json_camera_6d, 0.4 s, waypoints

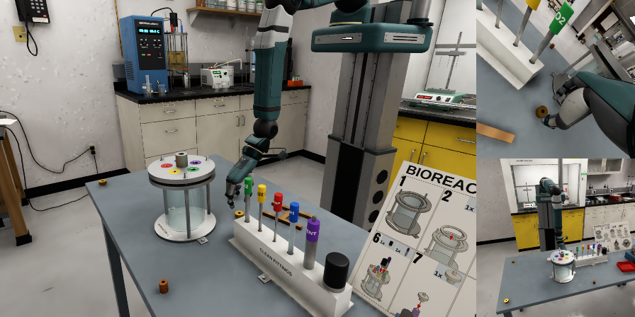R 4 130 853, -1 94 35, -77 21 -61, 25, tips 15 19 124, 16 74 125, 6 43 74. Base. Camera 478, 1 -94 -35
{"arm": {"position": [0.004, 0.130, 0.853], "rotation": [0.642, 0.275, -0.715, -0.766, 0.213, -0.606], "gripper": 0.025, "thumb": [0.015, 0.019, 0.124], "index": [0.016, 0.074, 0.125], "middle": [0.006, 0.043, 0.074]}, "base": [0.000, 0.000, 0.000]}

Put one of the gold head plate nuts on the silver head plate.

{"arm": {"position": [0.003, 0.169, 0.868], "rotation": [0.641, 0.277, -0.715, -0.767, 0.212, -0.605], "gripper": 0.026, "thumb": [0.015, 0.019, 0.124], "index": [0.015, 0.075, 0.125], "middle": [0.006, 0.043, 0.075]}, "base": [0.000, 0.000, 0.000]}
